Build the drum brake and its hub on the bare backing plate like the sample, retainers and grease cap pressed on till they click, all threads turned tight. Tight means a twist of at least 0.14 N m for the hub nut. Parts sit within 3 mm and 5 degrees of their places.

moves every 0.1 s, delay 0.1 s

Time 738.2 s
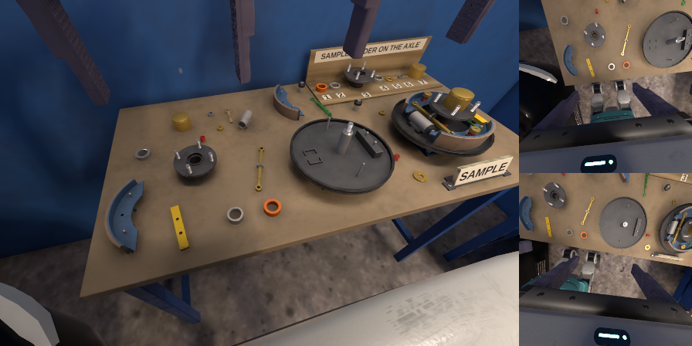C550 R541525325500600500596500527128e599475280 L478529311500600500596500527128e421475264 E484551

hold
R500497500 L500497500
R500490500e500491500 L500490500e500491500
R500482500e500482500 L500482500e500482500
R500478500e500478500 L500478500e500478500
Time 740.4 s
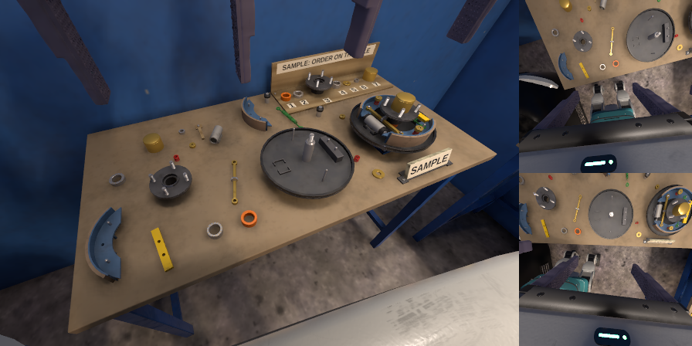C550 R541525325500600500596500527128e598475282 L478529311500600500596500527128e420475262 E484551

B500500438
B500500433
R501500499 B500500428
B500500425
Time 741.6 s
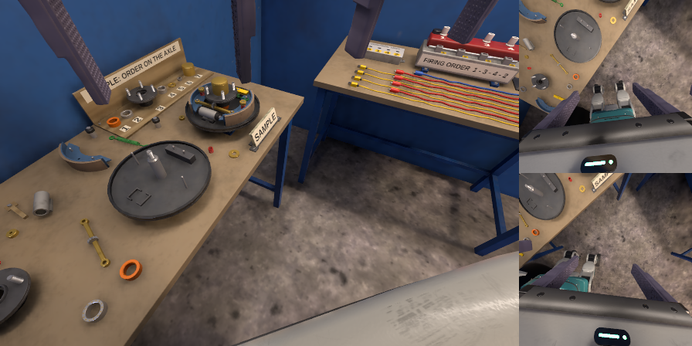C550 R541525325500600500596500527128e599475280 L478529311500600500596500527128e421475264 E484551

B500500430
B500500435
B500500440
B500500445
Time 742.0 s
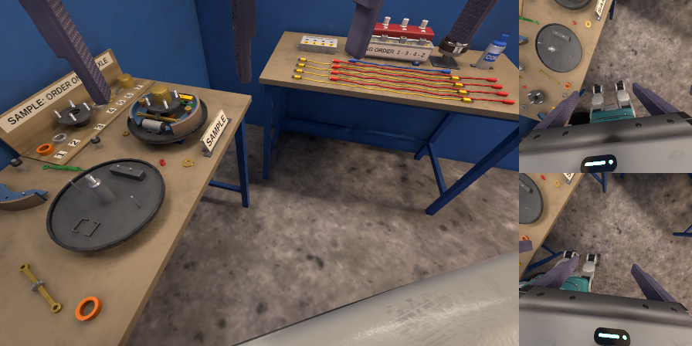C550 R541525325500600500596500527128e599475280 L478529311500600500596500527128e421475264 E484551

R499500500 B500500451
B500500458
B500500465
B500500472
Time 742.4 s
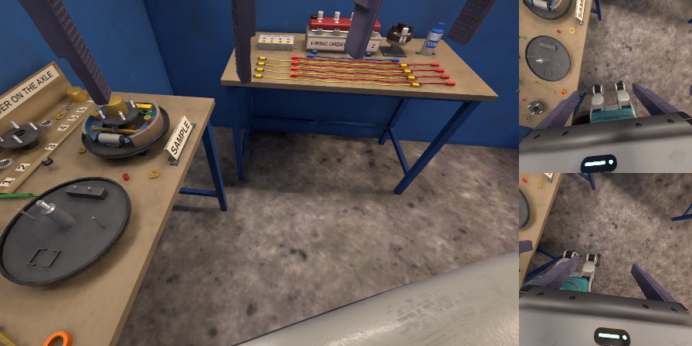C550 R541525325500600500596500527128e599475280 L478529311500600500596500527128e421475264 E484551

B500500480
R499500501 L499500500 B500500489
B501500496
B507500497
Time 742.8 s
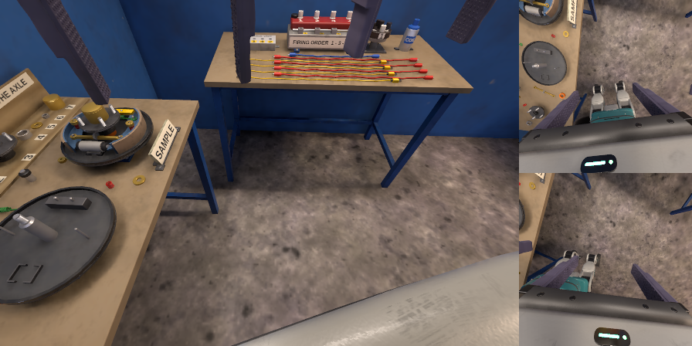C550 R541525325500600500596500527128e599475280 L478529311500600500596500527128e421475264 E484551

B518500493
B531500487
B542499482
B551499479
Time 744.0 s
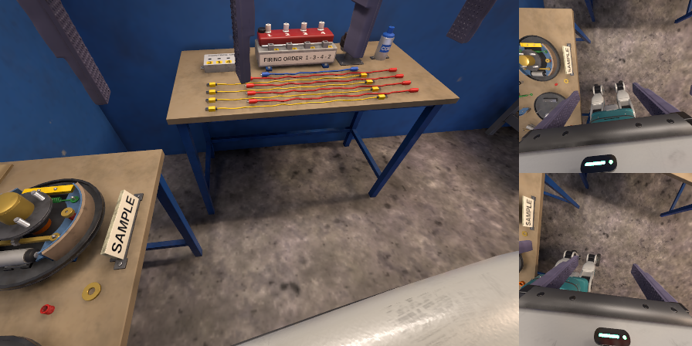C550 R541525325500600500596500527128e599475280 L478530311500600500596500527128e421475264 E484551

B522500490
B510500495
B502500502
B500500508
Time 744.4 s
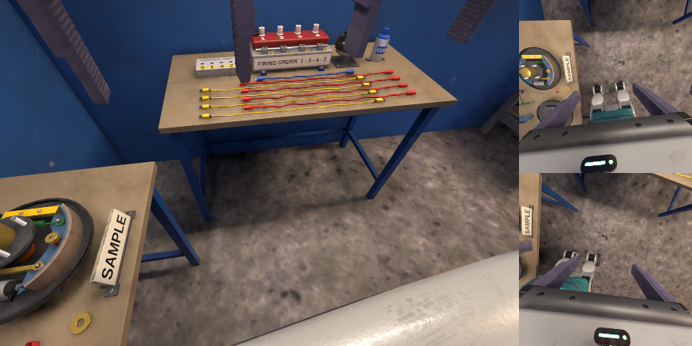C550 R541525325500600500596500527128e599475280 L478530311500600500596500527128e421475264 E484551

B501500514
L499500501 B503500521
R499501501 B504500527
B504500533
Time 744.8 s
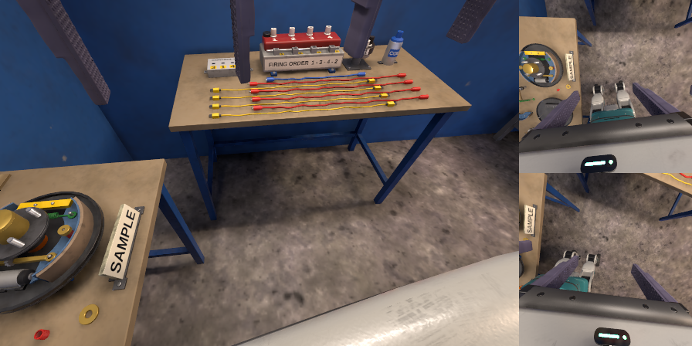C550 R541525325500600500596500527128e599475280 L478529311500600500596500527128e421475264 E484551

R499500500 B505500540
L499500500 B505500546
B506501550
B506501555
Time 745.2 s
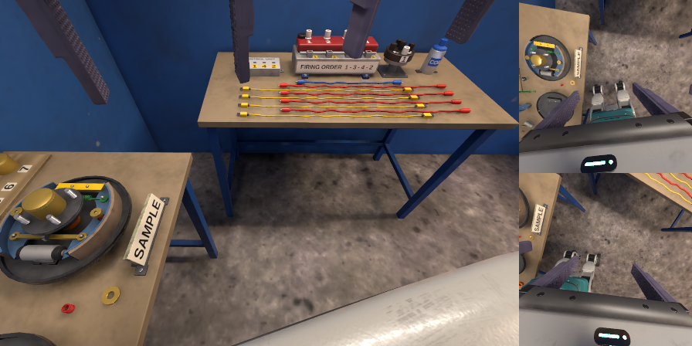C550 R541525325500600500596500527128e600475278 L478529311500600500596500527128e421475265 E484551

B507500561
B507500565
L500500500 B508500568
R499500500 B508501572
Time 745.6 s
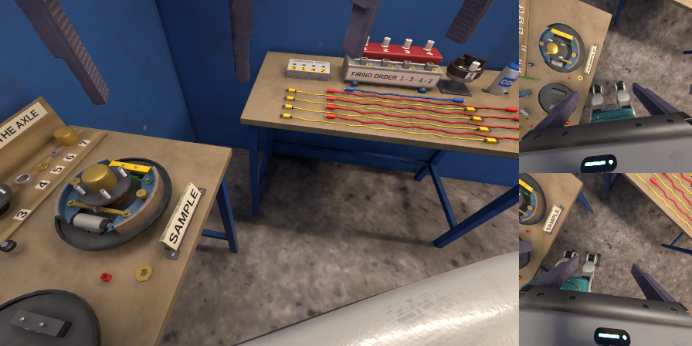C550 R541525325500600500596500527128e600475277 L477529311500600500596500527128e421475266 E484551

B509501575
L499500499 B509501578
B509500580
B509501581
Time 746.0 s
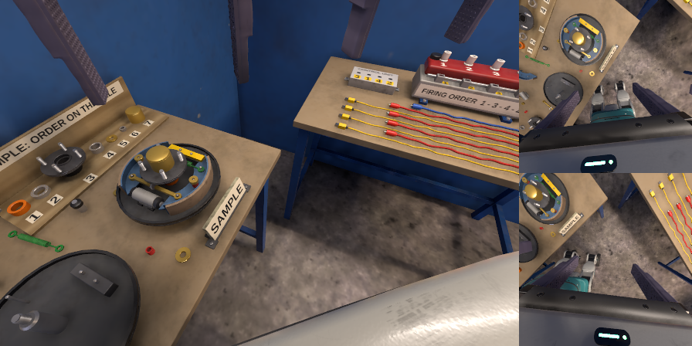C550 R540525325500600500596500527128e600475277 L477529311500600500596500527128e422475266 E484551

B509501582
B509501582
B509500582
B509500581
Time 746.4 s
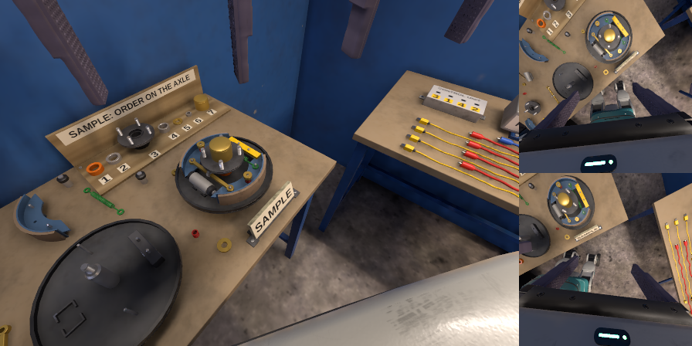C550 R540525325500600500596500527128e598475280 L477529311500600500596500527128e420475264 E484551

B509501580
B509501578
B509501576
B508501573
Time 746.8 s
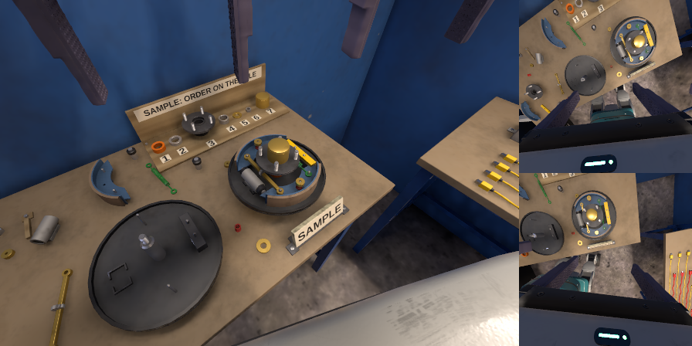C550 R540525325500600500596500527128e600475277 L477529311500600500596500527128e422475266 E484551

B507500570
B507500566
B507500562
B507501557
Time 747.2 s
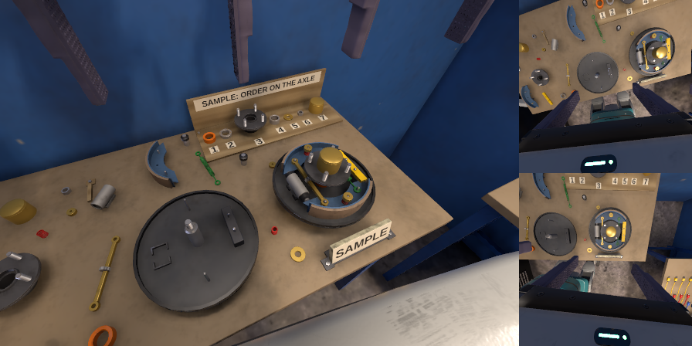C550 R540525325500600500596500527128e600475278 L477529311500600500596500527128e421475266 E484551

B506501552
L501500500 B505500547
B505500542
B504500536
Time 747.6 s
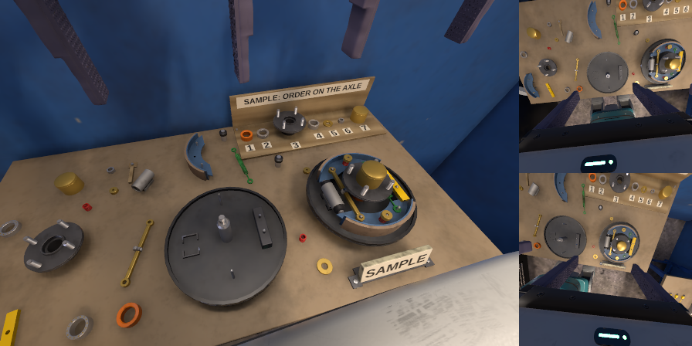C550 R540525325500600500596500527128e598475280 L478529311500600500596500527128e420475264 E484551

B503500529
B502500522
R501499499 B502500516
R502500500 L501500500 B501500510
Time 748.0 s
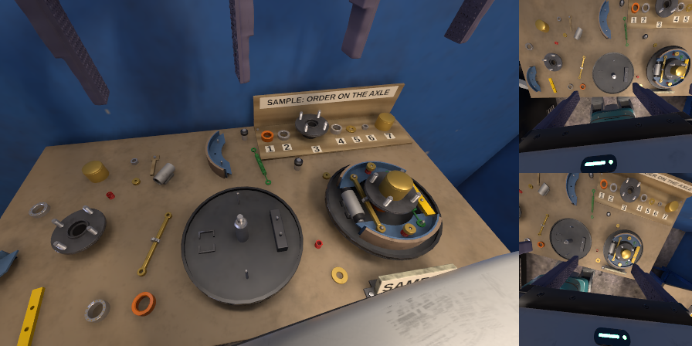C550 R541525325500600500596500527128e599475280 L478529311500600500596500527128e420475264 E484551

hold
hold
hold
E509503
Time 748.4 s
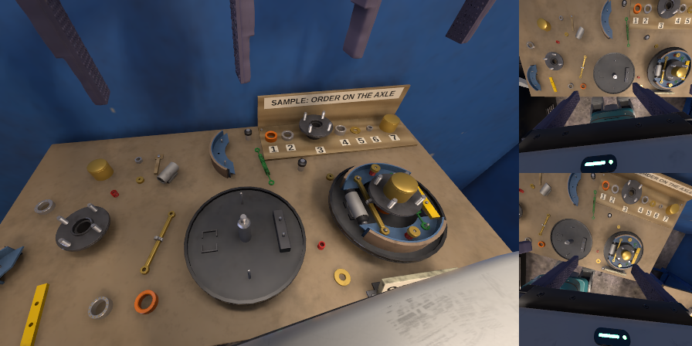C550 R541525325500600500596500527128e599475280 L478529311500600500596500527128e420475264 E484551

E528508
E547514
E549514
hold
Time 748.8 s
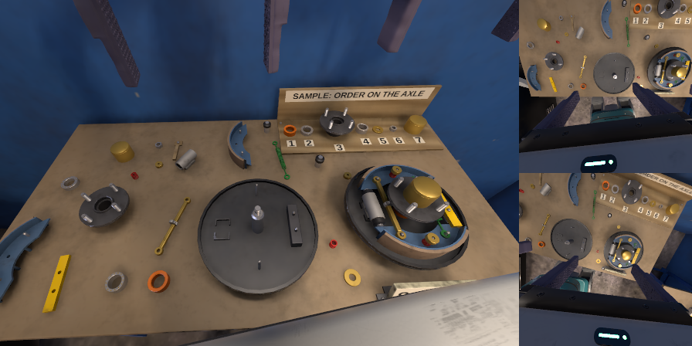C553 R554525318500600500599500511128e604475265 L489529314500600500599500512128e425474277 E493553

hold
hold
hold
hold
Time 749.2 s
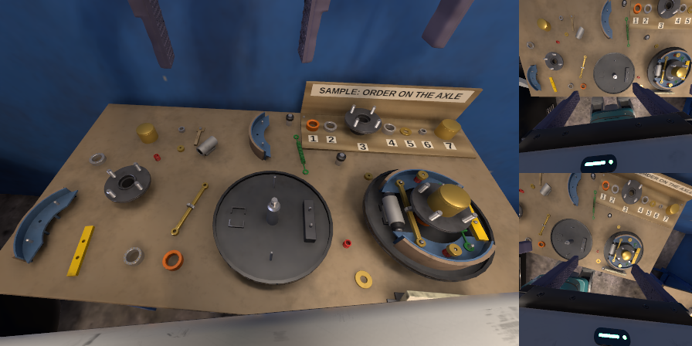C553 R558525315500600500600500506128e605474259 L493529315500600500600500506128e428474281 E496554

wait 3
R501500500
R505499501500501500500
R510498501501503501500
R514498500502505502500e508503489
R518498500502506503500e509503486
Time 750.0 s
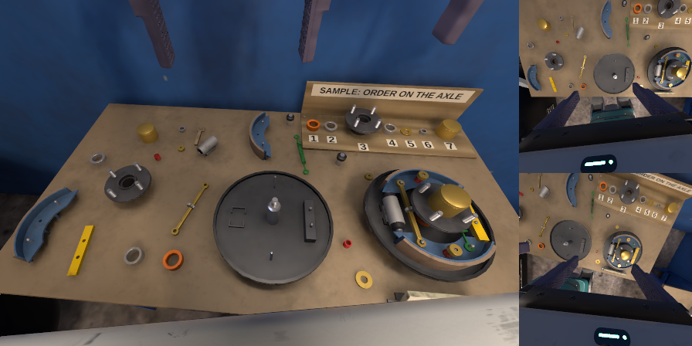C553 R561524315499600501600501503128e607475258 L493529315500600500600500506128e428474281 E496554

R522498500502507503500e511505485
R526499499502508503500e514508484
R529500498502508504500e516511483
R531501497502509505500e517514481
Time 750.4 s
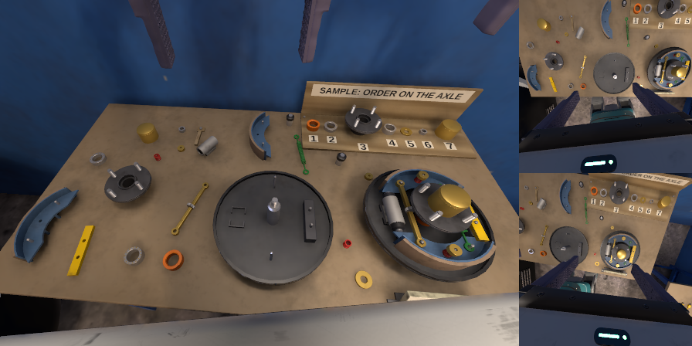C553 R573524315493600505599508490128e614479249 L493529315500600500600500506128e428474281 E496554

R532504496501510506500e517516480
R532507495501509507500e518519480
R532511495501509508500e519523481
R530515495500508509500e519526483
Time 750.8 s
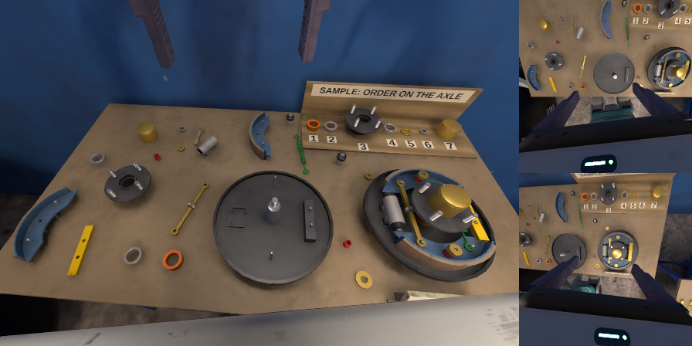C553 R586526313484598509596518478128e620485242 L493529315500600500600500506128e428474281 E496554

R526519495500507510500e518529485
R521523495499506511500e518533488
R516526496498504511500e516535493
R510529499498502511500e514536497
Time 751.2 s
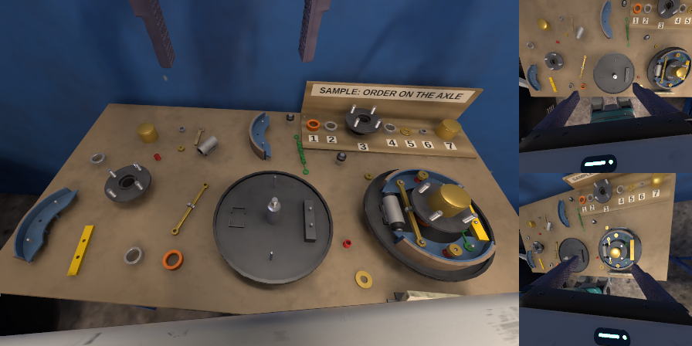C553 R597536310466593511588536468128e630504235 L493529315500600500600500506128e428474281 E496554

R503531502498501511500e512536502
R495532504497499510500e510536509
R488532505497496510500e508537515
R482531508497494509500e505535522
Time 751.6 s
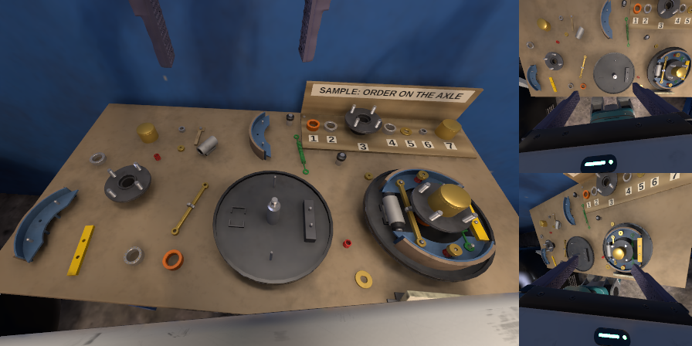C553 R595550312450586507581549468128e635521238 L493529315500600500600500506128e428474281 E496554

R475529511497492507500e503532527
R471527512497490506500e499530531
R468523514497489505500e496524534 Le500499500
R466521516498489502500e493518538
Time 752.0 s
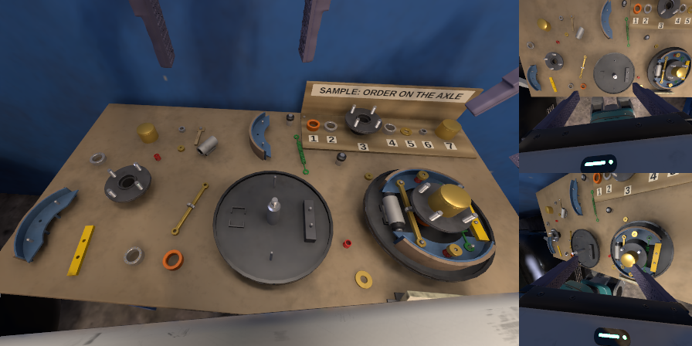C553 R584562317441581495579556477128e635533251 L493529315500600500600500506128e428474281 E496554

R463518518499489500500e490511541
R464516519500489498500e487504541
R467512520501490496500e485499539
R470510521502490494500e483494538
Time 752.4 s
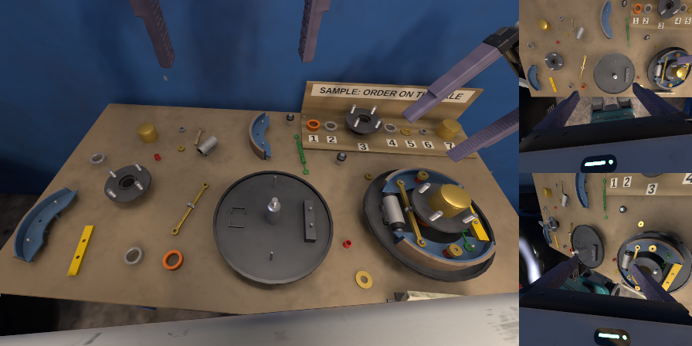C553 R569569325444582485583555489128e631536265 L493529315500600500600500506128e428474281 E496554

R474509522503491492500e482488536
R478507523504493490500e480484532 Le500501501
R481504523505494489500e479481529
R485502523505494489500e479478525
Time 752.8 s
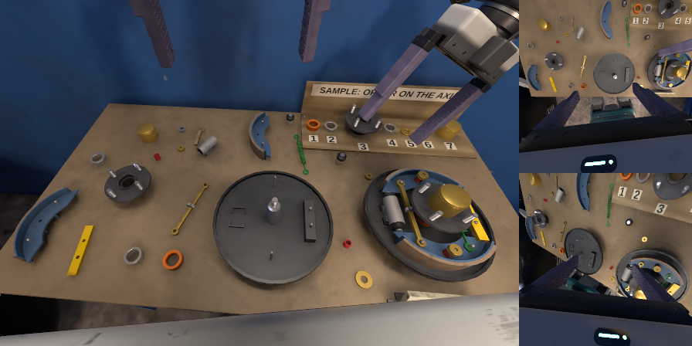C553 R557572336460590482591541504128e620529285 L493529315500600500600500506128e428474281 E496554

R490501523506495488500e480477520
R493498522507496488500e480475517
R496496521507497488500e481476514
R499494520506498489500e482478511
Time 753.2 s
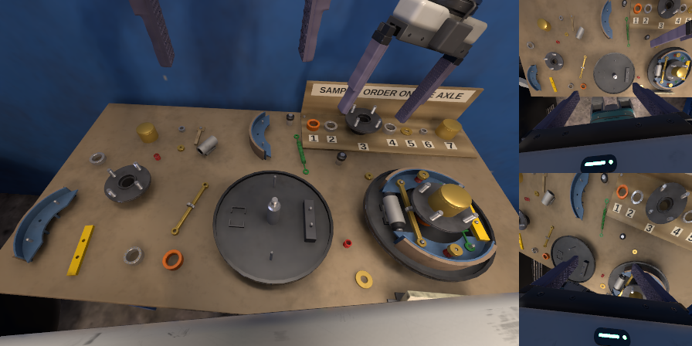C553 R554572346479597489597522513128e611519293 L493529315500600500600500506128e428474281 E496554

R501494518506498490500e484480508
R502493516506499490500e486483506
R503492513505499492500e488484504
R503493511504499493500e490486502
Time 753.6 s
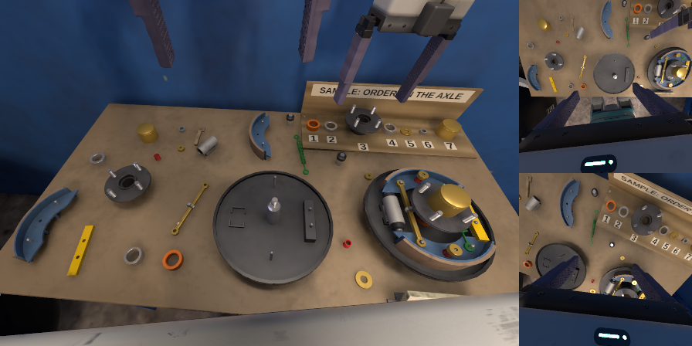C553 R555568353494600496598507517128e604510296 L493529315500600500600500506128e428474281 E496554

R503495509504500495500e493489501
R502496506503500497500
R501497502501500498500 L500500500
hold
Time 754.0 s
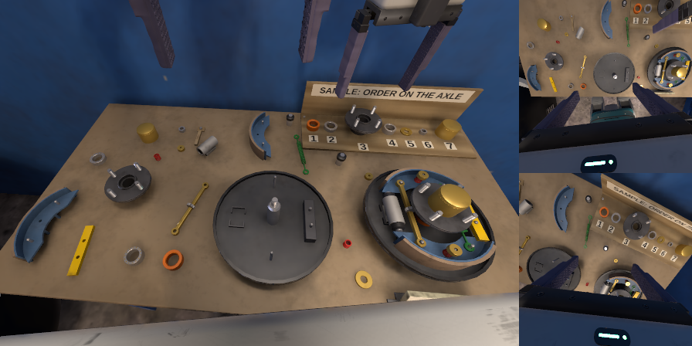C553 R556567356500600500598500517128e602507297 L493529315500600500600500506128e428474281 E496554

hold
R500512500500500500460 L496509507500502500460
R500525500500500500460 L492520514500505500460
R500536501500500500460 L488530521500508500460
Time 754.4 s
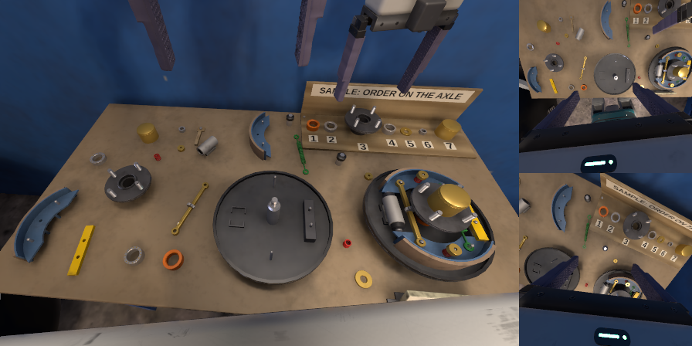C553 R556570356500600500599500517128e602508297 L492532317500600500600500504128e427475282 E496554

R500544501e504515502 L485535525500510500500e488517514
R500548500e504516502 L484539527500511500460e489518514
R501549500500500500460e503519503 L483540528500511500460
R500547500500500501460e501519504 L483541529501511500460
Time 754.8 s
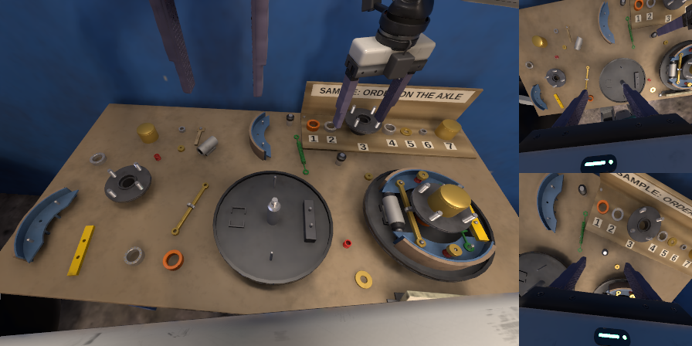C553 R556593356501600500599500517073e604517299 L485550329500600499599500486063e421486290 E496554

R500542501501500501465e501517503 L483541529501511500500
R500532501501500500500e499512503 L483540528500511500500
R500522500 L484540528500511500500
R500511500 L484541529501511500500
